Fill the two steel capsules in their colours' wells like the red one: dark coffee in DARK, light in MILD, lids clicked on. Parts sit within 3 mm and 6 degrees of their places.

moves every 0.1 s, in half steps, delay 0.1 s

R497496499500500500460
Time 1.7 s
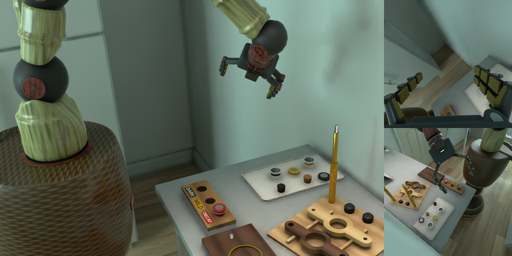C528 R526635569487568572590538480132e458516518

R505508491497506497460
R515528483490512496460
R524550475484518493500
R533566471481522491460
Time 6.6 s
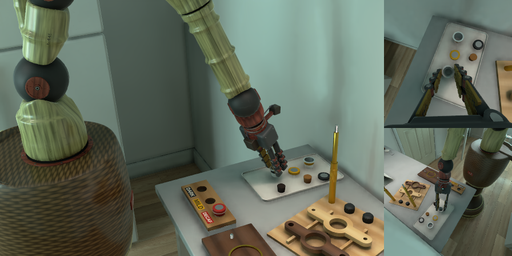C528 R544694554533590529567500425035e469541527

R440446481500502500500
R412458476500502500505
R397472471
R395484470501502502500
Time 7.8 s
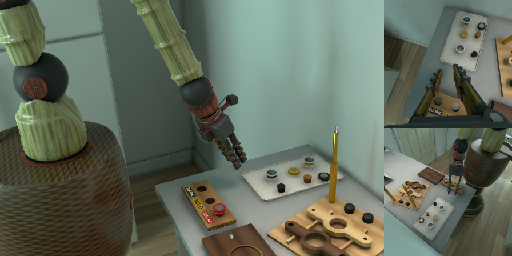C528 R513682546533590529565500424031e443527522

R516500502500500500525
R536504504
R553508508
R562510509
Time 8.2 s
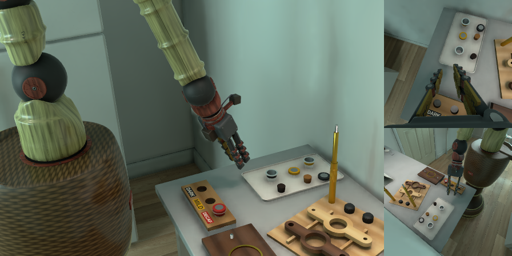C528 R517683546533590529565500424031e446528522

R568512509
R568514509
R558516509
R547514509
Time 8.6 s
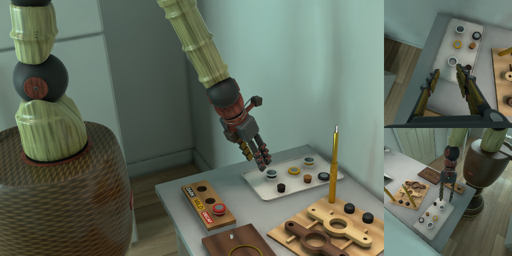C528 R532686549532590529565501424052e459532524

R532514504
R520510501
R508504499
hold
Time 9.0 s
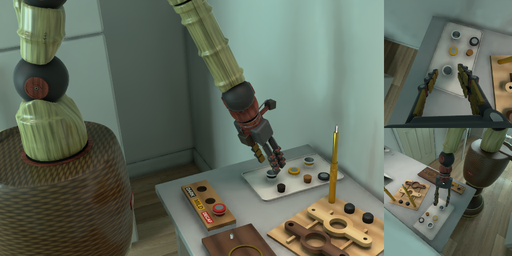C528 R540690550533590529565500424056e466536525

hold
hold
hold
R501510502500500500494
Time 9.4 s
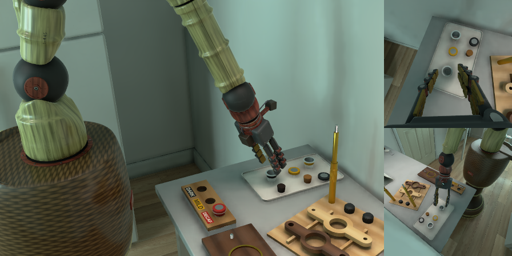C528 R540690550533590529565500424056e466537525

R500522506
R498528505
R498526501
R497518499
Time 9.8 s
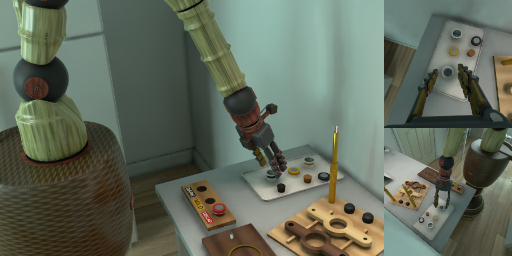C528 R541695552533590528565500424055e468541526

R497510499
R497502499
hold
hold
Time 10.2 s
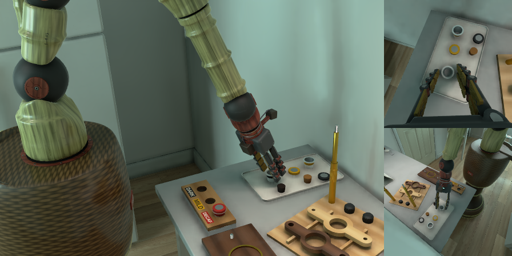C528 R541698552533590529565500424050e468544526

R497498499501500497482
hold
R497496497500500500500
hold
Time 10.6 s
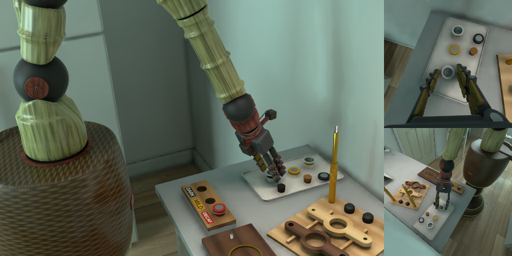C528 R540698552534590529565500424050e467544526

hold
hold
hold
hold
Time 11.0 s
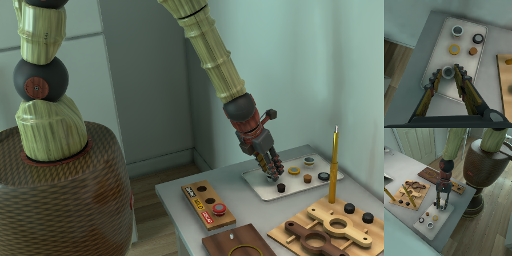C528 R541698552533590529565500424035e468544526

hold
hold
R497482499
R495464498
R488448496
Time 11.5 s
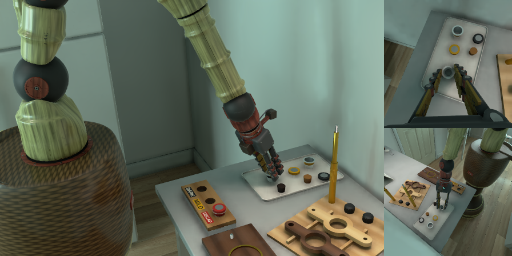C528 R541697552533590529565500424035e467543526

R471442493
R440446486
R414458479
R399472477
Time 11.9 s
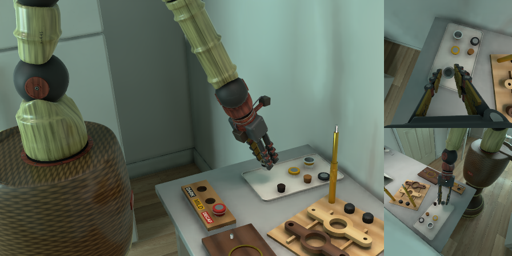C528 R534686550534590528565500424035e459533525

R395484476
R398494477
R403500480501502502500
R414504481
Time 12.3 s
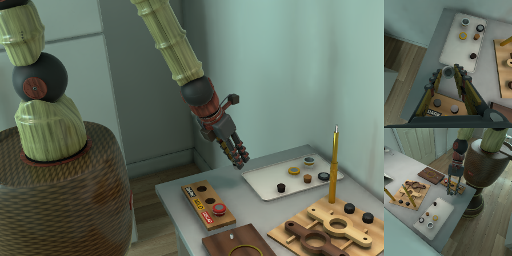C528 R513682546534589529565499424035e441528522

R430506483
R450506488
R466508492
R481504495
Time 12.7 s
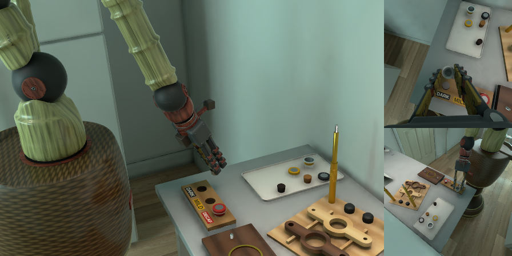C528 R498683542534590529564500423035e429528520

hold
hold
R499498498
hold
